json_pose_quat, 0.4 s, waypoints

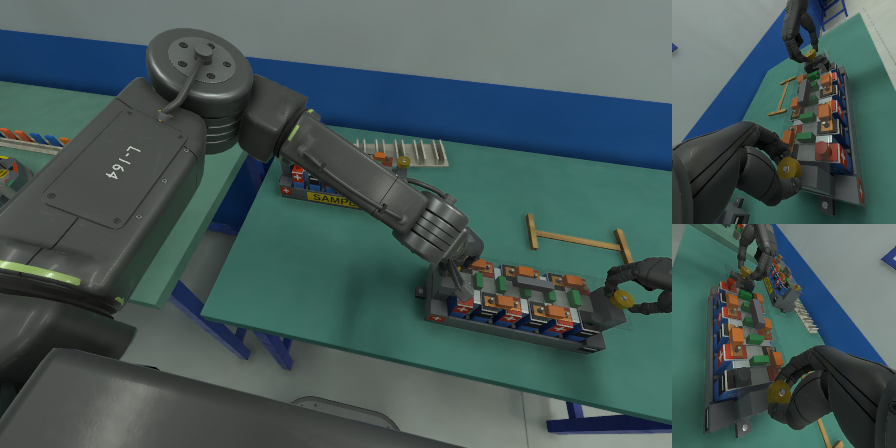R 404 -410 981, -1 -1 -100, 73 68 -2, 21, tips 12 23 104, 20 57 105, 6 56 104, -8 34 51, -17 33 47. L 404 -133 982, 0 1 -100, -66 75 1, 21, tips 14 -23 104, 20 -56 105, 5 -56 104, -8 -34 51, -18 -33 46. Base. Head 12 55. Camera 124 13 1464, 56 12 -82, 21 -98 0
{"right": {"position": [0.404, -0.410, 0.981], "rotation": [0.003, -0.401, -0.916, 0.009], "gripper": 0.021, "thumb": [0.012, 0.023, 0.104], "index": [0.020, 0.057, 0.105], "middle": [0.006, 0.056, 0.104], "ring": [-0.008, 0.034, 0.051], "little": [-0.017, 0.033, 0.047]}, "left": {"position": [0.404, -0.133, 0.982], "rotation": [0.001, 0.351, -0.936, -0.005], "gripper": 0.021, "thumb": [0.014, -0.023, 0.104], "index": [0.020, -0.056, 0.105], "middle": [0.005, -0.056, 0.104], "ring": [-0.008, -0.034, 0.051], "little": [-0.018, -0.033, 0.046]}, "base": [0.000, 0.000, 0.000], "head": [0.210, 0.959]}

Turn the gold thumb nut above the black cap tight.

{"right": {"position": [0.404, -0.409, 0.981], "rotation": [0.004, -0.720, -0.694, 0.002], "gripper": 0.007, "thumb": [0.015, 0.035, 0.101], "index": [0.019, 0.049, 0.103], "middle": [0.005, 0.051, 0.102], "ring": [-0.008, 0.034, 0.049], "little": [-0.017, 0.034, 0.044]}, "left": {"position": [0.406, -0.133, 0.982], "rotation": [0.000, -0.001, -1.000, -0.003], "gripper": 0.006, "thumb": [0.013, -0.036, 0.100], "index": [0.019, -0.049, 0.103], "middle": [0.005, -0.049, 0.102], "ring": [-0.008, -0.034, 0.049], "little": [-0.018, -0.033, 0.044]}, "head": [0.213, 0.959]}
